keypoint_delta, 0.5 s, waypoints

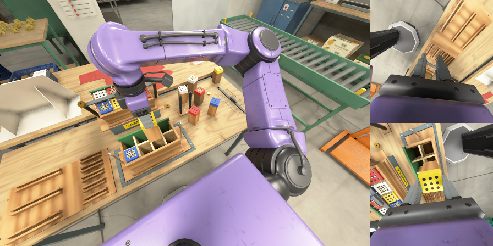R -127 330 239, 1 100 0, 39 0 -92, 52. L -462 341 -42, 0 100 0, -78 0 63, 26. Base. Head -31 57. Camera 664, 0 83 55, 100 0 0

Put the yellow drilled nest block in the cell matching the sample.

R450545473494500493501500508 L500500500500500500500500500 B500500500
